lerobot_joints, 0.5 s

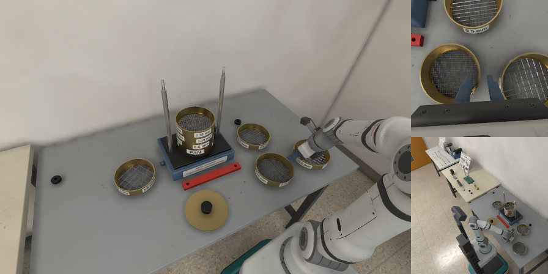R joints 47 -10 139 30 40 -73, 340 -193 840, 40 4 -92, 8 -100 0, 30. Torso joints 278. Base. Camera 68 422 1489, 59 -40 -70, -53 -85 3
{"j1.pos": 46.6, "j2.pos": -10.1, "j3.pos": 139.3, "j4.pos": 29.8, "j5.pos": 39.6, "j6.pos": -72.6, "grip.pos": 28, "t1.pos": 278.2, "forward.pos": 0.0, "left.pos": 0.0, "turn_left.pos": 0.0}

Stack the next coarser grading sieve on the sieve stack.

{"j1.pos": 43.6, "j2.pos": -3.7, "j3.pos": 141.2, "j4.pos": 35.4, "j5.pos": 31.4, "j6.pos": -77.1, "grip.pos": 28, "t1.pos": 278.3, "forward.pos": 0.0, "left.pos": 0.0, "turn_left.pos": 0.0}
